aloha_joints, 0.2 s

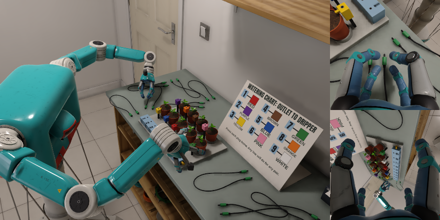R joints 69 38 -27 75 83 -86 -127, 604 -139 249, 25 60 -76, -96 24 -12, 126, tips 0 -73 123, 72 0 123, 0 72 123, -72 0 123. L joints 23 81 -29 79 129 -86 35, 389 462 70, -5 -70 -71, -74 -45 50, 28, tips 0 20 123, 21 0 123, 0 -21 123, -21 0 123. Torso joints 420. Base. Camera 604 -937 1003, -6 81 -59, 100 8 0
[0.403, 1.411, -0.502, 1.379, 2.245, -1.504, 0.616, 0.22, 0.000, 0.020, 0.123, 0.021, 0.000, 0.123, 0.000, -0.021, 0.123, -0.021, 0.000, 0.123, 1.209, 0.656, -0.463, 1.314, 1.444, -1.499, -2.221, 1.00, 0.000, -0.073, 0.123, 0.072, 0.000, 0.123, 0.000, 0.072, 0.123, -0.072, 0.000, 0.123, 0.420, 0.000, 0.000, 0.000]

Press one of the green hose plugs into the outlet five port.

[0.408, 1.397, -0.509, 1.380, 2.233, -1.500, 0.615, 0.00, 0.000, 0.012, 0.119, 0.009, 0.000, 0.117, 0.000, -0.008, 0.117, -0.009, 0.000, 0.117, 1.209, 0.656, -0.463, 1.314, 1.444, -1.499, -2.221, 1.00, 0.000, -0.073, 0.123, 0.072, 0.000, 0.123, 0.000, 0.072, 0.123, -0.072, 0.000, 0.123, 0.420, 0.000, 0.000, 0.000]
